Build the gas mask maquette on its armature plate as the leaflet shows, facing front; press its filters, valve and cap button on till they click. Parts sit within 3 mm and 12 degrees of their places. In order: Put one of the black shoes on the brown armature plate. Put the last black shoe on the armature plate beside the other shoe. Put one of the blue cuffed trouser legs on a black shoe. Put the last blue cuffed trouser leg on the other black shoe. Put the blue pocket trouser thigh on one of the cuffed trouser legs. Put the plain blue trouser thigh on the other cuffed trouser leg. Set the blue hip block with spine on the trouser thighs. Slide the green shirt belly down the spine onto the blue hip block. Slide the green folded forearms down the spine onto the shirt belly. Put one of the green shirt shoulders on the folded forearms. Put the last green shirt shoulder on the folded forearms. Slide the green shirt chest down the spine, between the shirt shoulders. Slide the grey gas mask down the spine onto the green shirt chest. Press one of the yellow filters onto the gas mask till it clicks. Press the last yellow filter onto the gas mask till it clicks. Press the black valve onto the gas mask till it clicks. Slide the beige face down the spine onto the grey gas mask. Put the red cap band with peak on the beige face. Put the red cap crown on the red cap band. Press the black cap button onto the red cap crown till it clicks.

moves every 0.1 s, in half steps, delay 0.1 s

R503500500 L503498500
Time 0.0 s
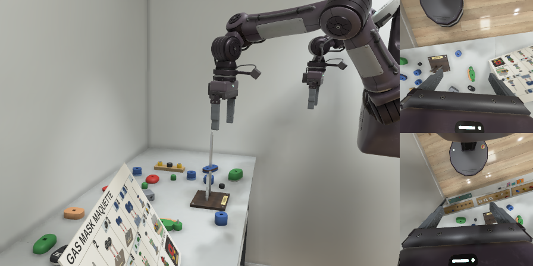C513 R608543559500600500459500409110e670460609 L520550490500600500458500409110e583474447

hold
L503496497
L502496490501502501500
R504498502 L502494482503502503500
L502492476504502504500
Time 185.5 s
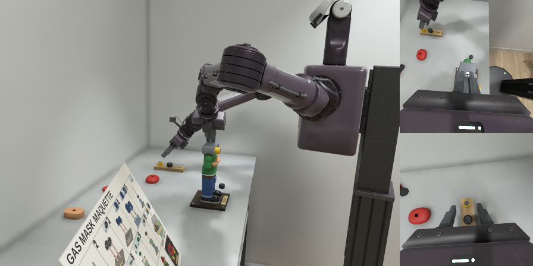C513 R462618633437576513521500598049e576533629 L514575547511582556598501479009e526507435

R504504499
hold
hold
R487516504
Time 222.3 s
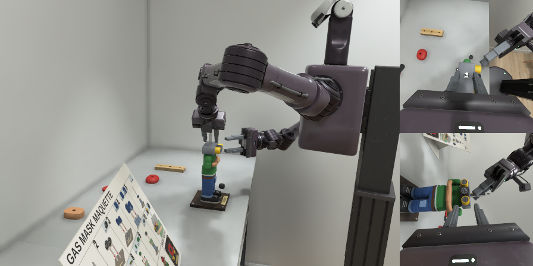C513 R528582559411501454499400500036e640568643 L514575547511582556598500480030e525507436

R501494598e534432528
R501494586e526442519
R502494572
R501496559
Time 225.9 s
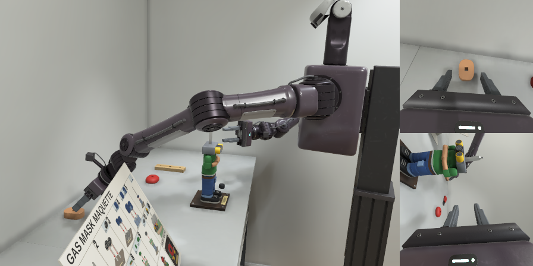C513 R528580589411501454499400500036e653547650 L406624507432572510514500599068e510535464

hold
L491508503499494501500
L480520505500490503500
L479528506
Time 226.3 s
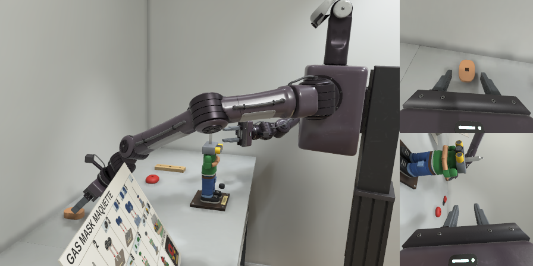C513 R528580589411501454499400500036e653547650 L404626507431572508511500599068e509536466

L479524501500498500500
L482518501
L487512501500500500460
L494506500500500500460
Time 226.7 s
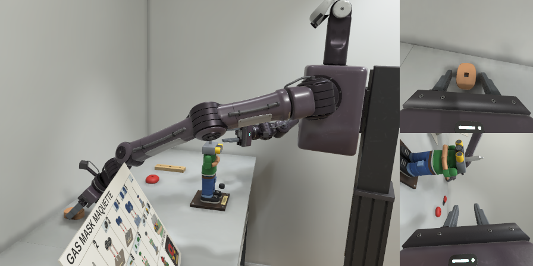C513 R528580589411501454499400500036e653547650 L399631508431572507510500600068e510544477

L500502500500500500460
L504500499500500500460
L504496499499500501460
L503496497499500501490
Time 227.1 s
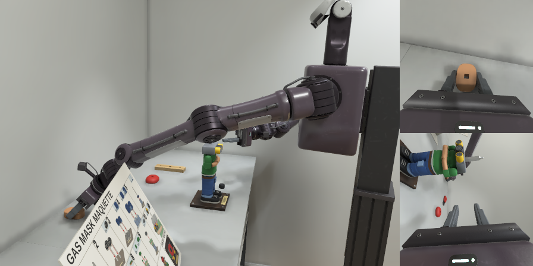C513 R528580589411501454499400500036e653547650 L399632508431572507510500600045e510547481

L504496499501500501490
L504496499501500501490
L504496499500500500500
hold
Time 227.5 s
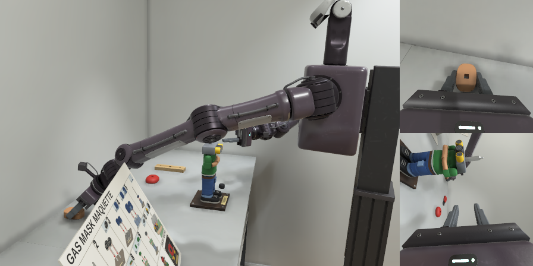C513 R528580589411501454499400500036e653547650 L398632508430572507510500600045e510546480

hold
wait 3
L506496497
hold
hold
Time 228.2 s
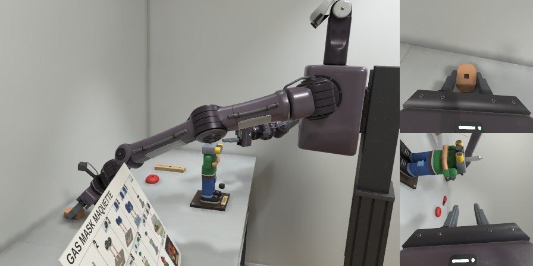C513 R528580589411501454499400500036e653547650 L399632508431572507510500600045e510546480

L503496497
hold
R506502497 L504492499
R522508491 L506468500
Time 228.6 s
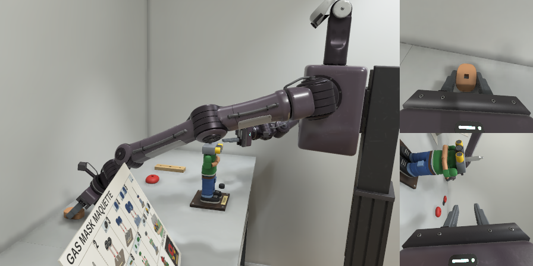C513 R528580589411501454499400500036e653547650 L399632508431572507510500600045e510546480

R542518480 L507440496
R559528470 L520414492e492428447
R572532463 L534398487
R578536461 L546388482
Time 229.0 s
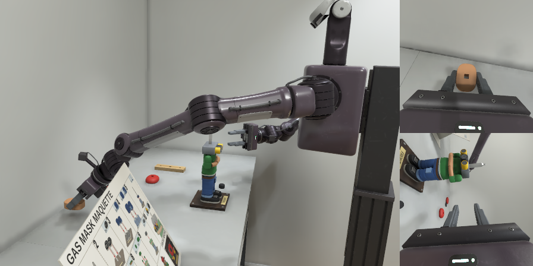C513 R536584585411501454499400500036e656546650 L400621507430571507510500600045e509536471

R576538462 L553384481500502500500
R569534466 L556384481500504500500
R562530470 L556386481
R552524474 L556384481500502497500
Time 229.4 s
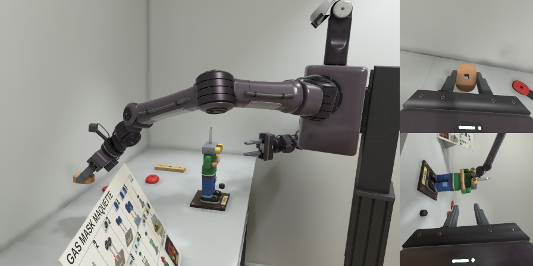C513 R552592577411501454499400500036e660545648 L411596503430571508511500599045e514520451

R545520478 L556384481
R536516483 L556388481499502499500e534466457
R527512488 L554394482
R516506494 L547404483
